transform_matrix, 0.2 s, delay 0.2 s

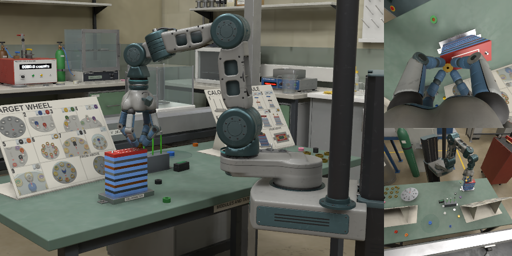R 535 27 1026, 1 0 -100, 100 -8 1, 23, tips 0 -21 154, 21 0 154, 0 21 154, -22 0 155. Base. Camera -111 1550 1342, 30 -94 -16, -95 -30 1
matrix: 0.081 0.997 0.006 0.535 0.997 -0.081 -0.001 0.027 -0.001 0.006 -1.000 1.026; gripper: 0.023; thumb: 0.000 -0.021 0.154; index: 0.021 0.000 0.154; middle: 0.000 0.021 0.154; ring: -0.022 0.000 0.155
base: 0.000 0.000 0.000

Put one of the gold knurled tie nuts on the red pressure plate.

matrix: -0.699 0.715 0.002 0.535 0.715 0.699 -0.002 0.027 -0.003 0.000 -1.000 1.025; gripper: 0.029; thumb: 0.000 -0.024 0.156; index: 0.024 0.000 0.155; middle: 0.000 0.023 0.155; ring: -0.024 0.000 0.156
